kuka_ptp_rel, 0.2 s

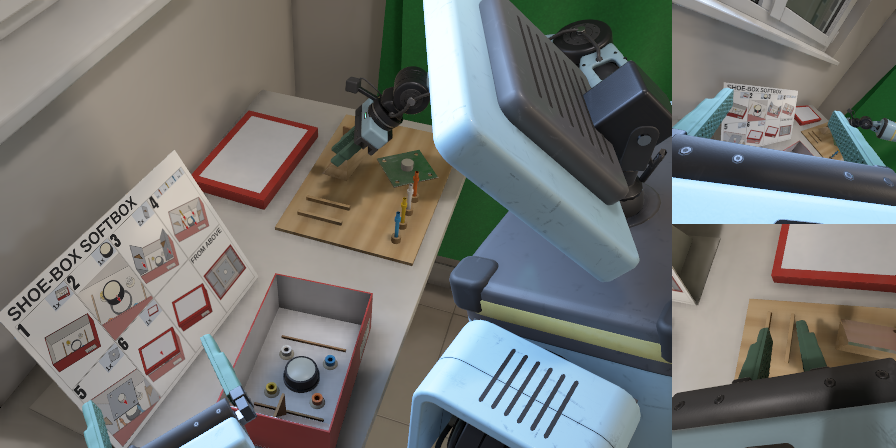R joints 111 52 -113 84 -82 28 -6, 645 -299 144, 55 37 -75, 56 -83 0, 29. L joints 17 46 67 136 -79 77 9, 332 423 471, 89 -45 -7, -43 -87 24, 110. Torso joints 466. Base. Camera -24 625 1027, 43 -59 -69, -81 -59 0

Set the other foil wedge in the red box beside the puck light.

R: PTP_REL {A1 -0.89, A2 -0.41, A3 -0.31, A4 -6.70, A5 1.38, A6 -0.26, A7 1.54}
L: PTP_REL {A1 -0.24, A2 -0.36, A3 -0.23, A4 0.03, A5 -0.19, A6 0.04, A7 -0.29}
SET_torso({t1 1.6})
